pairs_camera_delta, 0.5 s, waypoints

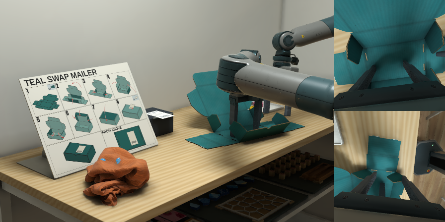R 405 1 1894, -9 99 6, 58 10 -81, 93. L 280 73 1846, -2 96 26, 82 -14 55, 99. Base. Camera 554, 1 -97 -26

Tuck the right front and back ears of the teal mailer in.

R: position x=-10 y=+7 z=+18 rotation rx=+0.7 ry=+0.4 rz=+0.0 grip=-30 | L: position x=+0 y=+15 z=+4 rotation rx=-0.1 ry=+0.2 rz=-0.4 | base forward=+0 left=+0 turn_left=+0.0
